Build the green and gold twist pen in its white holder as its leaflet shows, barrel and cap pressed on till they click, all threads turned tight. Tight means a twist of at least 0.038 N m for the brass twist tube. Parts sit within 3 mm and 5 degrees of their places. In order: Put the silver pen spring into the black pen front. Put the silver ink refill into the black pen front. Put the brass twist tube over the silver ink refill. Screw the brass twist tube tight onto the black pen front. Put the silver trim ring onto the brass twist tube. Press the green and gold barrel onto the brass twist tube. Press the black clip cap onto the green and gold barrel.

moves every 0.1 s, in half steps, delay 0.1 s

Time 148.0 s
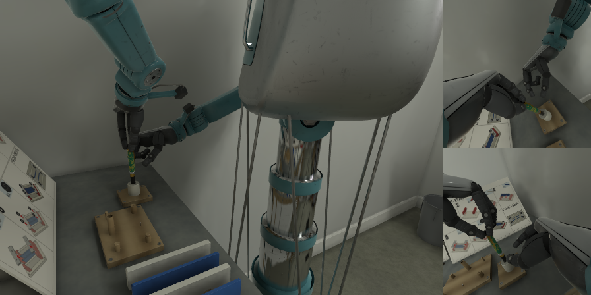C519 R448567411487545412401500514009t515530624i515564625m507543574e537514473 L446552399491600502558507419002t515464624i523448625m507446625e469469315

L501518497t502484494i498507497m499509495
hold
Lm499509496
hold
hold
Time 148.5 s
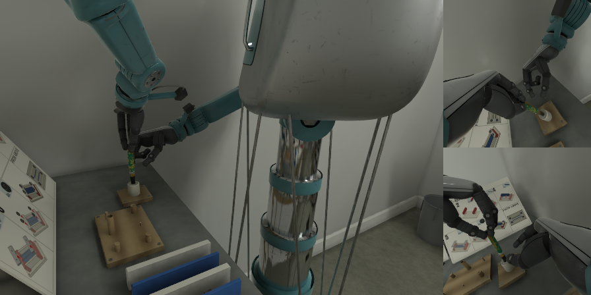C519 R448567411487545412401500514009t515530624i515564625m507543574e537514473 L446552399490599503558508419001t515463624i523448625m507446625e469470315

L502512495t501492498i499503499m499505498e498498505
L502506495t500501500i500501500m500501500
L503504496i500499500m500499500
L501502497t500501500i500498500m500498500
L502500499t500501500i500497500m500497500
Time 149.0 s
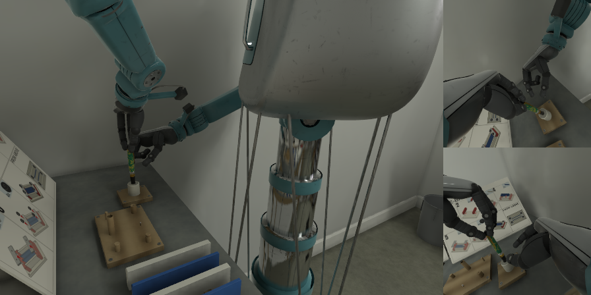C519 R447567411487545412401500514009t515530624i515564625m507543574e537513472 L446552399491600502558507419004t515465624i524446625m507446625e469469315

Lt500502500i500497500m501497500
Lt500509500i500488500m501488500
Lt500509500m500489500
Lt500506500i500492500m499493500
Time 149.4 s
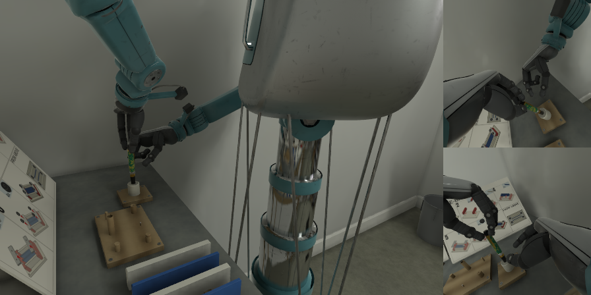C519 R447567411487545412401500514009t515530624i515564625m507543574e537513472 L446552399491600502558507419018t515470624i524438625m508437625e469468315

Lt500501500
hold
R504498500 L500496500
R511494499 L500490500
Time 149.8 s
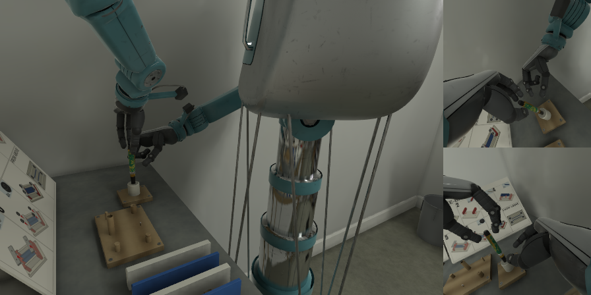C519 R448567411487545412401500514009t515530624i515564625m507543574e537513473 L446552399491600502558507419025t515474624i524433625m507433625e469468315

R522488501 L500474500499500498500
R537480503 L498454501497500495500
R546474503 L498434501498500492500
R547472502 L498422501498500490500
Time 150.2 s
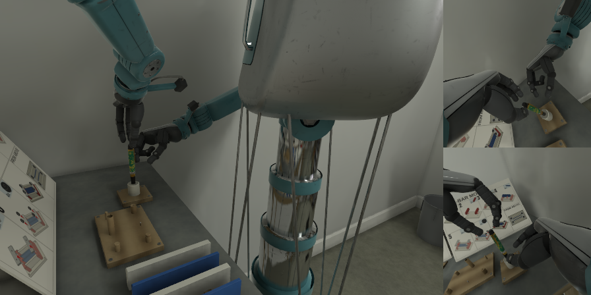C519 R453564411487546412401500514009t515530624i515564625m507543574e543512479 L446545399493600501558505419025t515473624i524433625m506433625e466461314

R542476500 L497426499498500490500e482430499
R530482499 L497446499498500492500e486440502
R517488499 L500468500e493466503
R506494499 Le497488504
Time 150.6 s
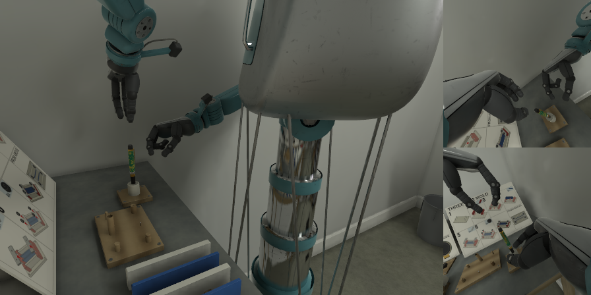C519 R461560411487546412401500514009t515530624i515564625m507543574e545510488 L446532399499600500559501419025t515473624i524433625m506433625e464450314

L500496500499500498500
hold
hold
hold
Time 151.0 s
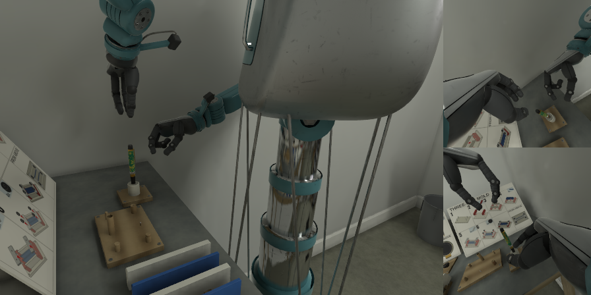C519 R461559411487545412401500514009t515530624i515564625m507543574e545510488 L446531399500600500559500419025t515473624i524433625m506433625e463449314

hold
hold
hold
hold
